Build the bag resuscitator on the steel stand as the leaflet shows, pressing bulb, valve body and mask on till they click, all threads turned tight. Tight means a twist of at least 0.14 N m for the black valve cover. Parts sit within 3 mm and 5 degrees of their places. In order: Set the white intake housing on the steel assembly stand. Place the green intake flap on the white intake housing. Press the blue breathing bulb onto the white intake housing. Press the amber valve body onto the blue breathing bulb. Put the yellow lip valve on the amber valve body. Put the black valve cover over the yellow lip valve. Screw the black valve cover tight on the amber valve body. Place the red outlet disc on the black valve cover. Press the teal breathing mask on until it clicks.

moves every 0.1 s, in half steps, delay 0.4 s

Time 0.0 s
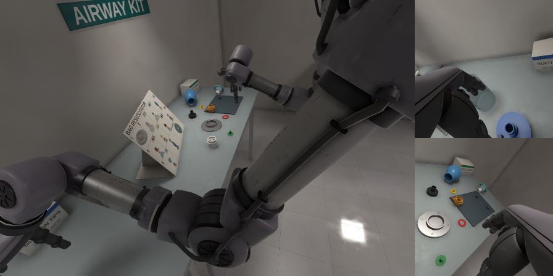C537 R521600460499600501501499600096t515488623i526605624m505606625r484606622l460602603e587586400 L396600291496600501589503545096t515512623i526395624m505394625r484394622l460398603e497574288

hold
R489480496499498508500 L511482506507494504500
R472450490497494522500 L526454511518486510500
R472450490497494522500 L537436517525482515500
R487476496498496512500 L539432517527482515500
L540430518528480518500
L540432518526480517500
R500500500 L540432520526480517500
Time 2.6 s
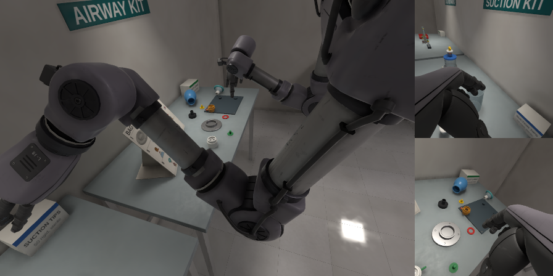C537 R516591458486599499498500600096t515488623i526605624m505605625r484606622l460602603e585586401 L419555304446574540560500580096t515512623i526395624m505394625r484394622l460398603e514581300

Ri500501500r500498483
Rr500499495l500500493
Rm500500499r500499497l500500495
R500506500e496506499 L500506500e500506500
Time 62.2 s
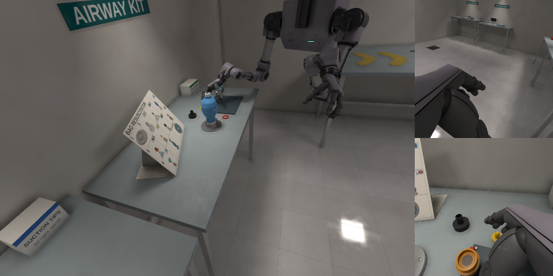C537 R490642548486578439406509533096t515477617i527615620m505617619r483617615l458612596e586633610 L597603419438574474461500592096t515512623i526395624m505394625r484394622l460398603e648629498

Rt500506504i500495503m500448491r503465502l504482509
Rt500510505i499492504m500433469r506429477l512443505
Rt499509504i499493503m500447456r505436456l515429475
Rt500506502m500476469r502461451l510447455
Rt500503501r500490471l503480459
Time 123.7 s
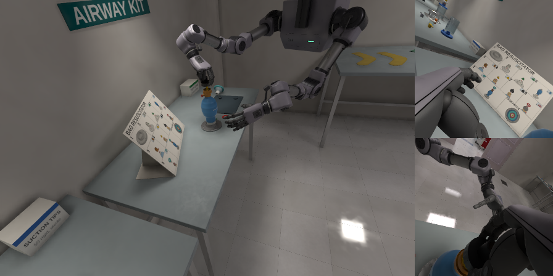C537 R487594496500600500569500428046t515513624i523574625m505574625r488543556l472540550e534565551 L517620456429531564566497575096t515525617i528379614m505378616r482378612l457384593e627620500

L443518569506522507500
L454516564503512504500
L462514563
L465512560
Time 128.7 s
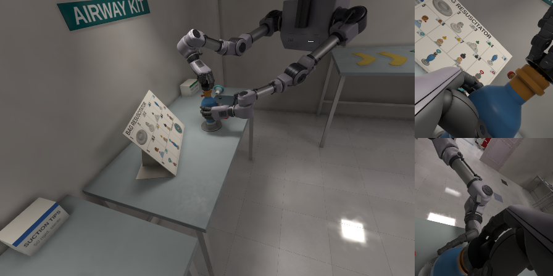C537 R487599496500600500569500428046t515513624i523574625m505574625r488543556l472540550e534567551 L487629495451516586587500549086t515505625i525404626m505403625r485405621l463410608e603597497

hold
R500502500500532500500
R500502500500562500500
R503504504500580500500
R500504502500592500500
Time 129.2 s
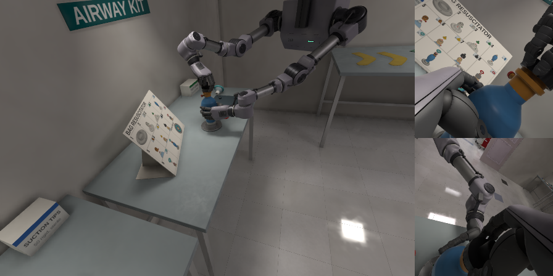C537 R487601496500600500569500428046t515513624i523574625m505574625r488543556l472540550e535568551 L487629495451516586587500549086t515505625i525404626m505403625r485405622l463410608e603597497

R500502500500606500500
R502502500500612500500
R502502500500614500500 L502500500502500500500
R502502500500614500500t504528495m500487497
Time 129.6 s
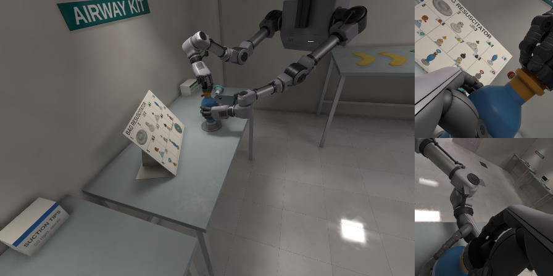C537 R487601496500600500539500408046t515513624i523574625m505574625r488543556l472540550e538583555 L487629495451516586587500549086t515505625i525404626m505403625r485405622l463410608e603597497

R502502502502614500500
R502502502502614500500
R502502500502612500500
R504502499502614500500
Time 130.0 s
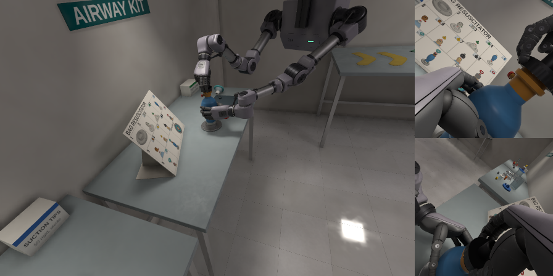C537 R487601496500600499462499408046t514513624i523574625m505574625r488543556l472540550e552597552 L488629495451516586587500549086t514505625i525404626m505403625r485405622l463410608e603597497

R504502497502612500500
R504502497502612500500
R504502499502612500500
R504502497502604498500
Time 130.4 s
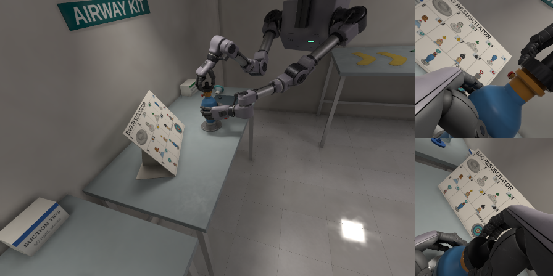C537 R487601496500600499406500466046t515514624i523574625m505574626r488543556l472540550e565598542 L488629495451516586587501549086t514505625i525404626m505404625r485405622l463410608e603597497

R502502498502596498500 Lt503455500i499522501
R502502502502566498500
R504500501500528498500
hold
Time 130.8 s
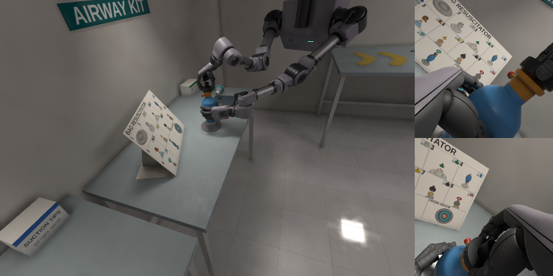C537 R487601496499600499411500546046t515514624i523575625m505575626r488543556l472540550e564587535 L488629494451516586587500549086t514506625i525404626m505404625r485405622l463410608e603597497

hold
R502502500500500498500t503524495i499486497m500487496
Rt501511499i500494499m500494499
Rt499500500i500501500m500500501
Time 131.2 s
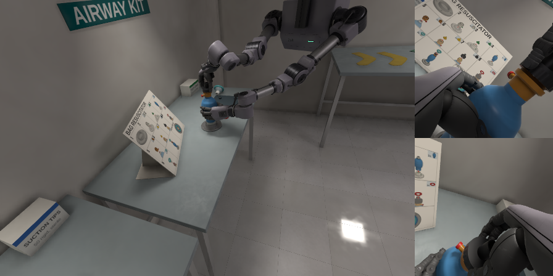C537 R487601496499600500442499582046t515514624i523575625m505575626r488543556l472540550e557571532 L488629494451516586587500549087t514506625i525405626m505404625r485405622l463410608e603597497

Rt499499500m500501500
Rm500501500
Rt500499500i500501500
Rt500498500i500501500m500501500
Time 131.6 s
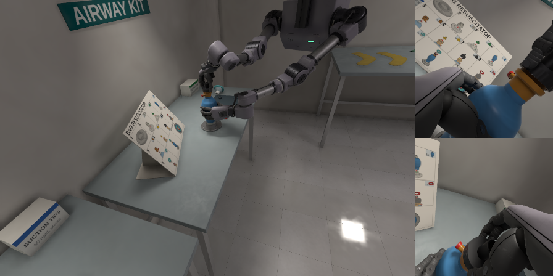C537 R487601496500600500443499582049t516512625i523576625m505576626r488543556l472540550e557571532 L488629494451516586587500549087t514506625i525405626m505404625r485405622l463410608e603597497

Rt500495500i500505500m500506500r500499501l500499501
Rt500494500i501509500m500511499r500499505l500499504
Rt500496500i501510500m500511499r500497507l501497505
Rt500499500i500505500m500505499r500498507l501498506
Rm500500499r500499505l500499505
Ri500498500m500498500r500500503
R498500500l500500502 Lt504456500i499522501r500508501
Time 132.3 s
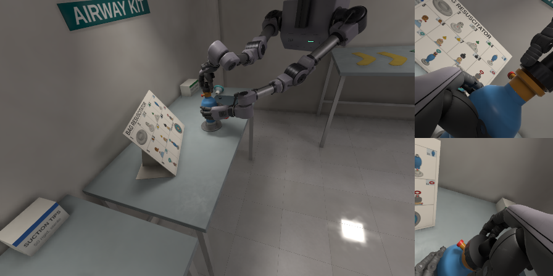C537 R487602496500600500443500582065t515507625i524586625m505587625r488542560l473539554e557571532 L488629495451516586587500549087t514506625i525404626m505404625r485405622l463410608e603597497

R495498503500498500500
R495498503500472500500
R498500500500436500500
R504504501500410500500
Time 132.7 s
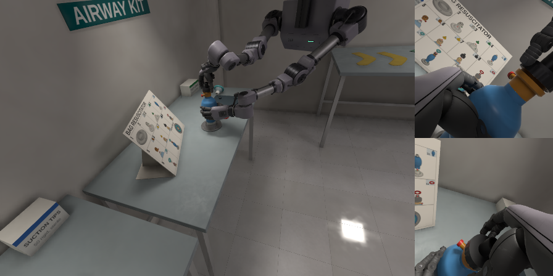C537 R487602496500600500443500582065t515507625i524587625m505587625r489540565l473538559e557571532 L488629495451516586587500549087t514506625i525404626m505404625r485405622l463410608e603597497

R502502502500398500500
R500500502500392500500
R500498502500390502500r500500501
R500500502500386502500
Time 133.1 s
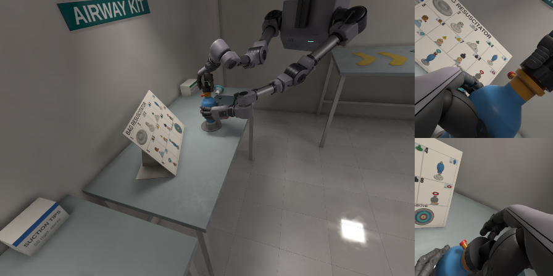C537 R486601496500600500421501561065t515507625i524586625m505587625r489540565l473537559e560578534 L488629495451516586587500549087t515506625i525404626m505404625r485405622l463410608e603597497

R500500502500388500500
R498498502500386500500
R498498500500388500500
R500498500500388500500
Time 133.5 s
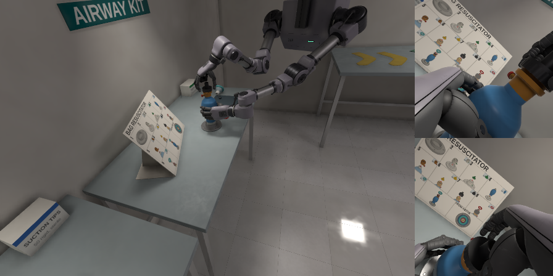C537 R487602496500600500401500486065t515507625i524586625m505587625r489540566l473537559e566594539 L488629495451516586587500549087t515506625i525404626m505404625r485405622l463410608e603597497

R500498500500390498500
R500500502500388498500
R498500502500388498500
R498500502501394496500
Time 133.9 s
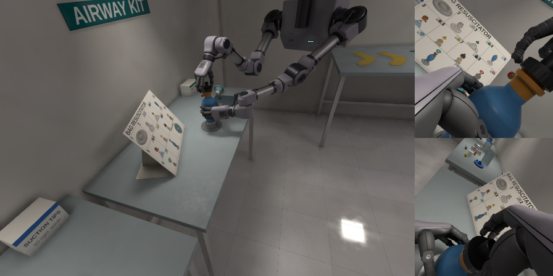C537 R487602496499600501443500418065t515507625i524586625m505587625r489540566l473537559e558599548 L488629495451516586587500549087t515506625i525404626m505404625r485405622l463410608e603597497

R498498502501408496500 Lt503457500i499523501m499519499r500508500
R500498502500420498500
R500498502500436500500
R502498502500466500500 Li499523501m499519499r500508501
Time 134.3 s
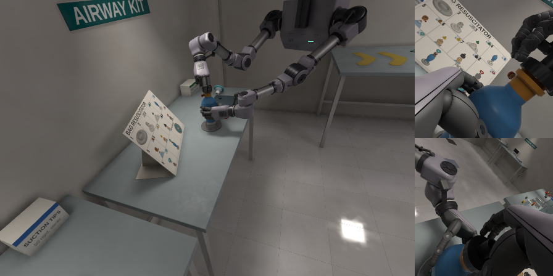C537 R487602496499600500522501403065t515507625i524586625m505587625r489540566l473537559e543590555 L488629495451516586587500549087t515506625i525404626m505404625r485405622l463410608e603597497

Li499523501m499519499r500509501
Li499522501m499519499r500509501
Li499523501m499519499r500508501
Rt500502500i500497500m500497500 Li499523501m499519499r500508501
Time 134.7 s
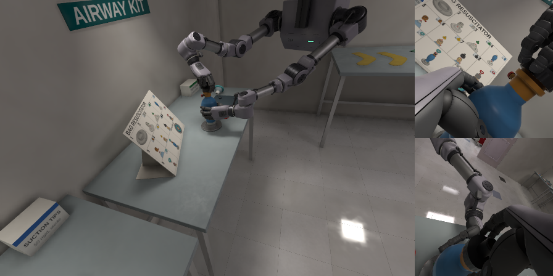C537 R487601496500600500569500427065t515507625i524586625m505587625r489540566l473537559e535569552 L487629495451516586587500549087t515506625i525405626m505404625r485405622l463410608e603597497

Rt500504500i500495500m500495500 Li499523501m499519499r500508501
Rt500504500m500495500 Li499523501m499519499r500508501
Rt500504500i500495500m500495500 Li499523501m499519499r500508500
Rt500504500i500495500m500495500 Li499523501m499519499r499508500
Rt500504500i500495500m500495500 Li499523501m499519499r499508500
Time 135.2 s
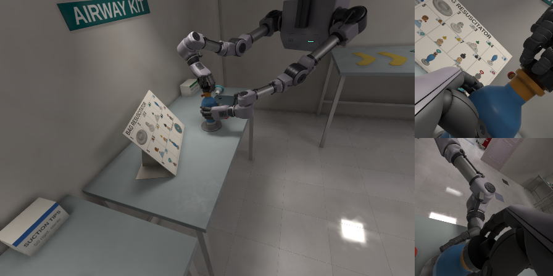C537 R487601496500600500570500428063t515508625i524585625m505585625r489540566l473537559e534567551 L488629495451516586587500549087t515506625i525405626m505404625r485405622l463410608e603597497

Rt500504500i500499500m500495500 Li499523501m499519499r500508501
Rt500499500m500499500 Li499523501m499519499r500509501
Rt500508499i500496499m500497499r500500499 Li499523501m499519499r500509501
Rt501518497i499490499m500492498r500500497l500500498 Li499523501m499519499r499508501
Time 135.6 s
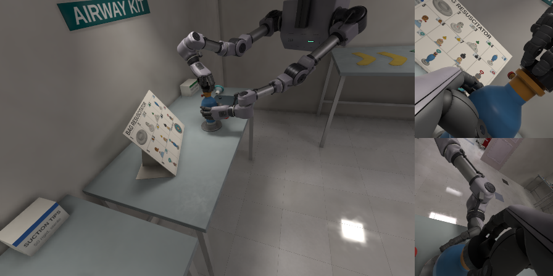C537 R487601496500600500569500428052t515512625i523579625m505579625r489540566l473537559e534567551 L488629495451516586587500549087t515506625i525404626m505404625r485405622l463410608e603597497

Rt502527495i499486498m500488497 Lt503458501i499523501m499519499r499508501
Rt502525495m500488497r500500497l500500497 Li499523501m499519499r499508501
R498500500500512500500t502526494i499485497m500486496r500500497 Li499523501m499519499r499508501
R498500500500540500500l500500498 Li499523501m499519499r499508501
R500500500500564500500r500500497l500500498 Li499523501m499519499r499508500
R502500502500578500500r500500497l500500498 Li499523501m499519499r499507500
R502500500500594500500 Li499523501m499520499r499508500
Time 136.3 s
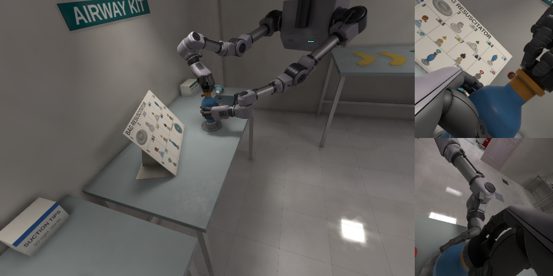C537 R487601496500600500569500428047t515515624i523577625m505577625r489540563l473537557e535569552 L488629495451516586587500549087t515506625i525405626m505404625r485405622l463410608e603597497

R500500500500604500500r500501497l500501498 Li499523501m499519499r499509501
R500500500500610500500 Li499523501m499519499r499509501
R502500500500612500500 Li499523501m499519499r499509501
R502500498500612502500i499486498m500487497r500501499l500501499 Li499523501m499520499r499508501
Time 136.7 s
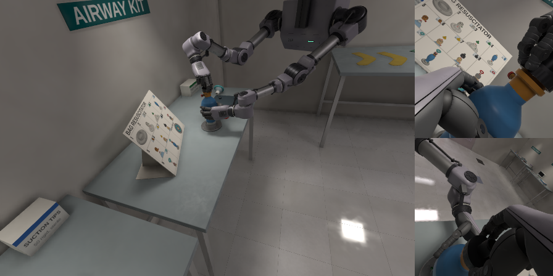C537 R487602496500600501534501406047t515515624i523577625m505576625r489541560l473537555e539584555 L488629495451516586587500549087t515506625i525404626m505404625r485405622l463410608e603597497

R500498498502610502500 Li499523501m499519499r499508501
R500498500502614502500 Li499523501m499520499r499508501
R500500498502612502500t504527495r500501499l500501499 Li499523501m499520499r499508501
R502500498502612502500 Li499523501m499520499r499508501
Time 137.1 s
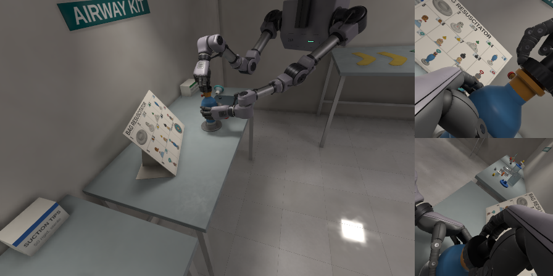C537 R487602497501600500457500410047t514515624i523577625m505576625r488541557l473538553e552598552 L488629495451516586587500549087t515506625i525404626m505404625r485405622l463410608e603597497

R502498498502610500500 Lt503459501i499523501m499520499r499508501
R500498498502610500500 Li499523501m499520499r499508501
R500498498502608500500 Li499523501m499520499r499507500
R499498496502600500500 Li499523501m499520499r499507500
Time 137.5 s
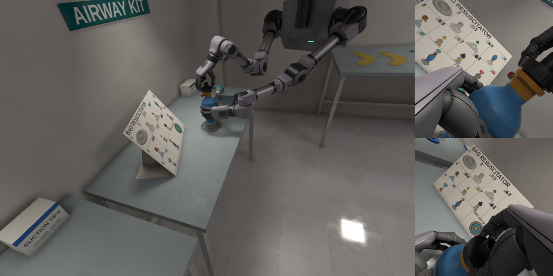C537 R487602497500600500404500471047t514515624i523576625m505576625r488542556l472539552e565597542 L488629495451516586587500549087t515506625i525404626m505403626r485405622l463410608e603597497

R500498498502592500500 Li499523501m499520499r499507500
R500498502502560500500 Li499524501m499520499r499508501
Li499524501m499520499r499509501
Li499524501m499520499r499508501
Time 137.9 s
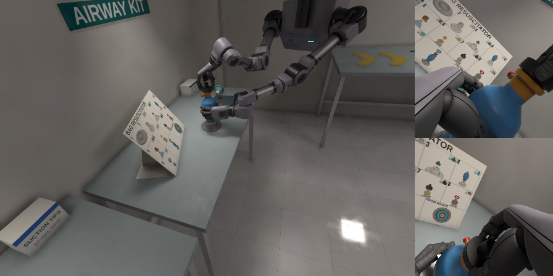C537 R487602496500600499413501549047t515514625i523576625m505576625r488543556l472540551e563586535 L488629494451516586587500549087t515506625i525404626m505404626r485405622l463410608e603597497

Li499524501m499520499r499508501
Rt503523496i499489498m500490497 Lt502459501i499524501m499520499r499508501
Rt501509499i500496499m500496499 Li499524501m499520499r499508501
Rt500499500i500501500m500501500 Li500524501m499520499r499507501
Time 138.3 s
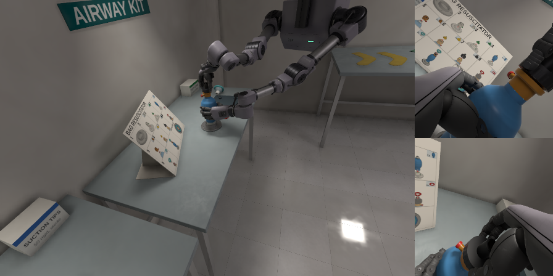C537 R487602496499600500443500582047t515514625i523576625m505576625r488543556l472540551e557571532 L487629494451516586587500549087t515506625i525404626m505404626r485405622l463410608e603597497

Li500524501m499520499r499507500
Rt500499500i500501500m500501500 Li500524501m499520499r499507500
Ri500501500 Li500524501m499520499r499507500
Rt500498500i500503500m500502500 Li500524501m499520499r499508501
Rt501495500i501505500m500507500r500499502l500499502 Li500524501m499520499r499509501
Rt501494500i501507500m500510500r500499505l500499504 Li500523501m499520499r499508501
Rt500496500m500507500r500499505l501498505 Lt502458501i500523501m499519499r499508501
Rt500499500m500503500r500499505l500499505 Li500523501m499519499r499508501
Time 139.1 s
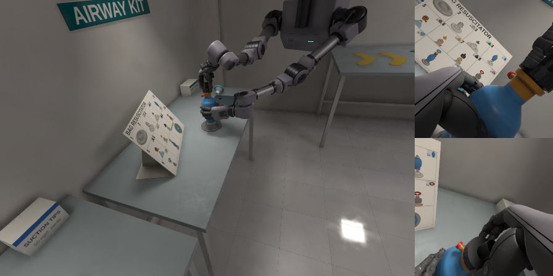C537 R487601496500600500442500582052t514512625i523579625m505578625r488543556l472540551e557571532 L488629494451516586587500549087t515506625i525404626m505404626r485405622l463410608e603597497

Rr500499505l500499504 Li500523501m499519499r499508501
Rm500499500r500499505l500500503 Li500523501m499519499r499508501
R500502500r500499504 Li500523501m499519499r499507501
R500504500500496500500r500499502 Li500523501m499519499r499507501
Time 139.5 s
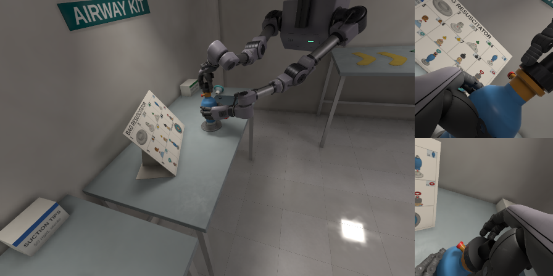C537 R487601496500600500442500582065t515507625i524585625m505587625r488542560l473538556e557571532 L488629495451516586587500549087t515506625i525404626m505404626r485405622l463410608e603597497

R500502500500466500500 Li500523501m499519499r499507500
R500502500500432500500 Li500523501m499519499r499507500
R502502502500408500500 Li500523501m499519499r499507500
R502500502500396500500 Li500523501m499519499r499508501
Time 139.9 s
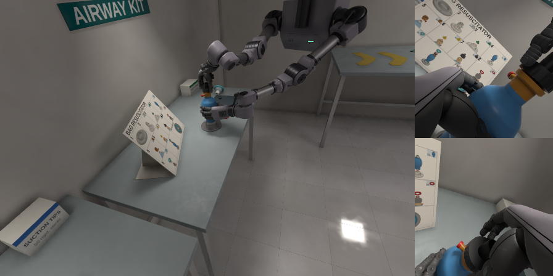C537 R487602496500600500442500581064t515507625i524586625m505586626r489540566l473538559e557570532 L488629495451516586587500549087t515506625i525404626m505404626r485405622l463410608e603597497

R500500502500390500500 Li500523501m499519499r499508501
R500500502500388500500 Li500523501m499519499r499508501
R500500502500390502500 Li500523501m499519499r499508501
R498498502500388502500 Li500523501m499519499r499508501
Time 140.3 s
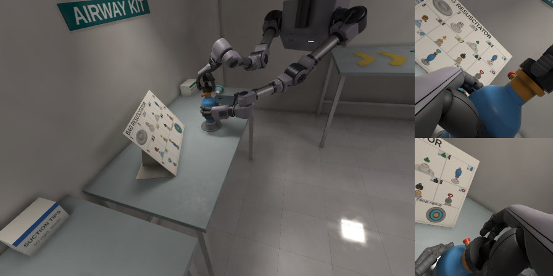C537 R487602496500600500409500542064t515507625i524586625m505586626r489540566l473538559e563585535 L488629495451516586587500549087t514506625i525405626m505404626r485405622l463410608e603597497

R498498500500388500500 Li500523501m499519499r499508501
R500498500500390498500 Li500524501m499519499r499507501
R500498500500388498500 Lt503458501i500524501m499519499r499507501
R500500502500388498500 Li500524501m499519499r499507501
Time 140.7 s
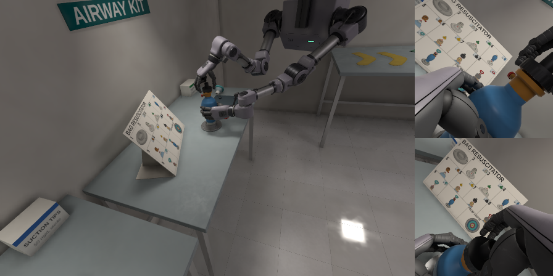C537 R487602496500600500408500462064t515507625i524586625m505586626r489540566l473538559e566597542 L488629495451516586587500549087t514506625i525405626m505404626r485405622l463410608e603597497

R498500502500388498500 Li500524501m499519499r499507500
R498498502500388498500 Li500524501m499519499r499507500
R500498502500396498500 Li500524501m499519499r499507500
R500498502500410498500 Li500524501m499519499r499508501
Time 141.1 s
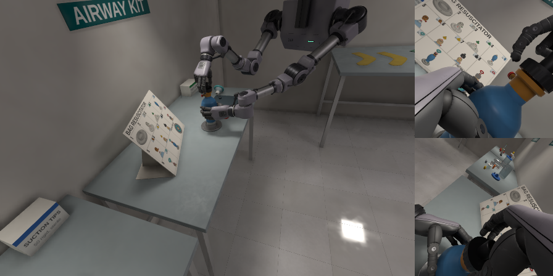C537 R487602496499600501465500406064t515507625i524586625m505586626r489540566l473538559e553598551 L488629495451516586587500549087t514506625i525405626m505404626r485405622l463410608e603597497

R498500502500422498500 Li500524501m499519499r499508501
R498500502500444498500 Li500524501m499519499r499508501
R500498502500472498500 Li500524501m499519499r499508501
Li500523501m499519499r499508501
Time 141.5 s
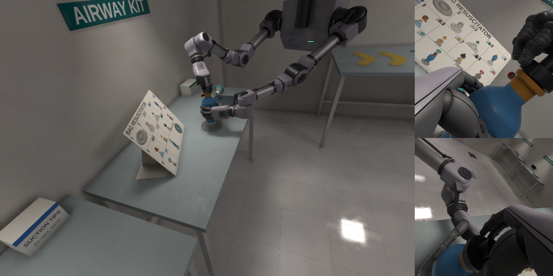C537 R487602496499600500541501409064t515507625i524586625m505586626r489540566l473538559e539585555 L488629495451516586587500549087t515506625i525405626m505404626r485405622l463410608e603597497

Li500524501m499519499r499507501
Li500524501m499519499r499507501
Rt500503500i500497500m500496500 Li500524501m499519499r499507501
Rt500504500i500495500m500495500 Li500524501m499519499r499507500
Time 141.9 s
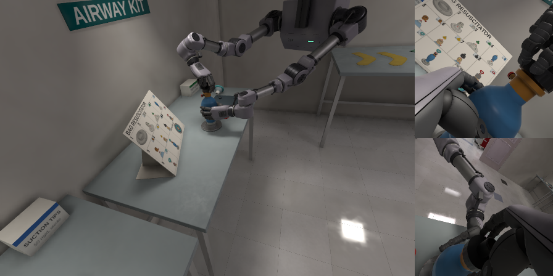C537 R487602496501600500569499428064t515507625i524586625m505586626r489540566l473538559e534568552 L488629495451516586587500549087t515506625i525405626m505404626r485405622l463410608e603597497

Rt500504500m500495500 Li500524501m499519499r499507500
Rt500504500i500495500m500495500 Li500524501m499519499r499507500
Rt500504500i500495500m500495500 Li500524501m499519499r499508501
Rt500504500i500495500m500495500 Li500524501m499519499r499508501
Rt500504500i500501500m500494500 Li500524501m499519499r499508501
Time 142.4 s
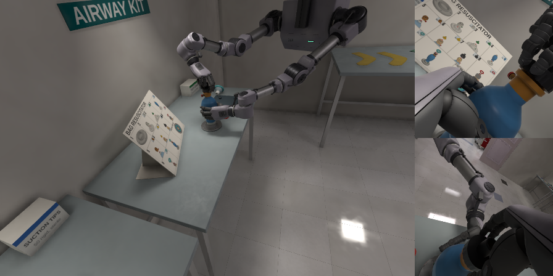C537 R487602496500600500569499428060t515509625i524583625m505583626r489540566l473538559e534567552 L488629495451516586587500549087t515506625i525405626m505404626r485405622l463410608e603597497

Rt500499500i500501500m500494500 Li500524501m499519499r499508501
Rt500505500i500497500m500497499 Lt503458501i500524501m499519499r499508501
Rt501516498i499491499m500493498r500500497l500500498 Li500524501m499519499r499507501
Rt502526495i499487498m500489496 Li500524501m499519499r499507501
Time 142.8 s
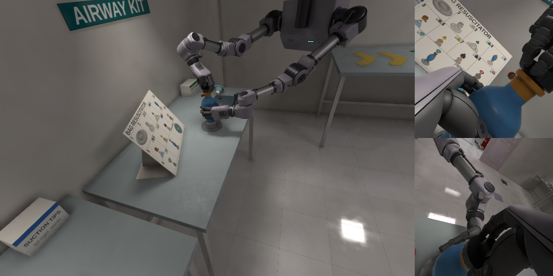C537 R487602496500600500569499428050t515513625i523579625m505577626r489540566l473538559e534567552 L488629495451516586587500549087t515506625i525405626m505404626r485405622l463410608e603597497

Rt502526494i499487498m500488496r500500497l500500497 Li500524501m499519499r499507501
R500500500500516502500t502527494i499485498m500486496r500500497 Li500524501m499519499r499507501
R500500500500546502500r500500497l500500498 Li500524501m499519499r498507500
R502500502500566500500i499485497r500500497l500500498 Li500524501m499519499r498507500
R500500502500582500500r500500497l500500498 Li500524501m499519499r498507500
R500500500500598500500 Li500524501m499519499r499508501
